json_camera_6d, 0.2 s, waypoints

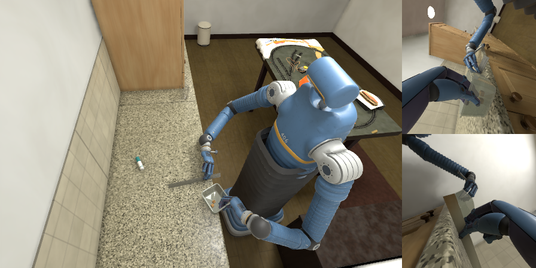R 23 259 1221, -27 96 -1, 38 9 -92, 0, tips 15 36 144, 24 50 143, 6 50 143, -9 35 58. L 120 381 1062, -58 35 74, 24 94 -25, 0, tips 15 -32 144, 23 -48 143, 7 -47 141, -10 -46 138. Camera 2032, 5 -62 -78
{"right": {"position": [0.023, 0.259, 1.221], "rotation": [0.885, 0.251, 0.392, 0.381, 0.093, -0.920], "gripper": 0.000, "thumb": [0.015, 0.036, 0.144], "index": [0.024, 0.050, 0.143], "middle": [0.006, 0.050, 0.143], "ring": [-0.009, 0.035, 0.058]}, "left": {"position": [0.120, 0.381, 1.062], "rotation": [0.780, -0.030, 0.625, 0.238, 0.937, -0.254], "gripper": 0.000, "thumb": [0.015, -0.032, 0.144], "index": [0.023, -0.048, 0.143], "middle": [0.007, -0.047, 0.141], "ring": [-0.010, -0.046, 0.138]}}

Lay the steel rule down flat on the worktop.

{"right": {"position": [0.023, 0.256, 1.219], "rotation": [0.884, 0.251, 0.393, 0.383, 0.093, -0.919], "gripper": 0.000, "thumb": [0.015, 0.036, 0.144], "index": [0.024, 0.050, 0.142], "middle": [0.006, 0.051, 0.142], "ring": [-0.009, 0.035, 0.058]}, "left": {"position": [0.090, 0.385, 1.059], "rotation": [0.715, -0.090, 0.693, 0.338, 0.912, -0.231], "gripper": 0.000, "thumb": [0.016, -0.048, 0.143], "index": [0.021, -0.037, 0.138], "middle": [0.006, -0.043, 0.139], "ring": [-0.010, -0.043, 0.136]}}
